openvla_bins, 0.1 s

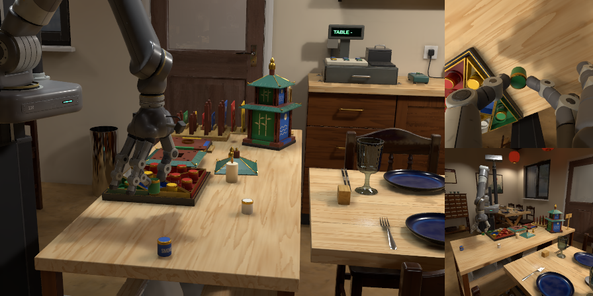R -170 69 1351, -1 97 25, -65 18 -74, 24, tips 0 -26 176, 30 99 175, 0 22 177, -30 99 175. Base. Camera 515, 2 -97 -25

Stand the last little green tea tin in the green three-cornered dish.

117 124 143 128 128 128 16 128 128 128 128 128 128 128 128 128 128 128 128 128 128 128
